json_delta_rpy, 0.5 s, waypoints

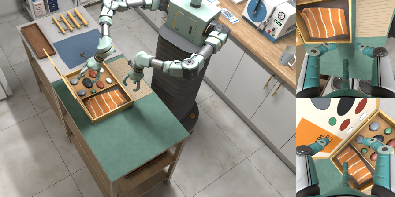R 696 -267 239, 49 -27 -83, -86 -3 -51, 93, tips 0 -54 147, 47 27 147, -47 27 147. L 522 -43 193, 14 -13 -98, -98 -19 -11, 54, tips 0 35 146, 30 -17 146, -30 -17 146. Base. Camera 1388 669 1604, -49 -33 -81, -65 76 9

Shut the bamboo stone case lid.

{"right": {"position": {"x": 22.7, "y": -15.0, "z": 67.9}, "rotation": {"roll": -13.1, "pitch": 1.3, "yaw": 21.2}, "thumb": {"thumb_x": 0.0, "thumb_y": -0.2, "thumb_z": 0.0}, "index": {"index_x": 0.3, "index_y": 0.3, "index_z": 0.0}, "middle": {"middle_x": -0.3, "middle_y": 0.2, "middle_z": 0.0}}, "left": {"position": {"x": -26.8, "y": 106.3, "z": 18.4}, "rotation": {"roll": 5.1, "pitch": 5.5, "yaw": -2.3}, "thumb": {"thumb_x": 0.0, "thumb_y": 0.1, "thumb_z": 0.0}, "index": {"index_x": 0.1, "index_y": 0.0, "index_z": -0.1}, "middle": {"middle_x": -0.1, "middle_y": 0.0, "middle_z": -0.1}}, "base": {"forward": 0.0, "left": -0.1, "turn_left": 0.0}}
